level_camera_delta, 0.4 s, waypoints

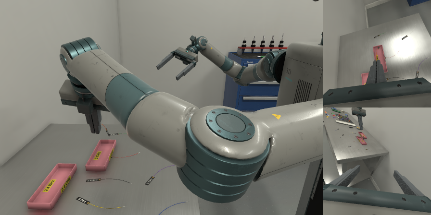R 35 245 1141, -69 49 -54, -70 -25 67, 128. L -194 297 596, -11 87 47, 99 15 -5, 1. Camera 425, 0 36 93, 100 0 0

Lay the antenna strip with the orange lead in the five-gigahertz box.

R500500500500500500500 L499553499498492499504
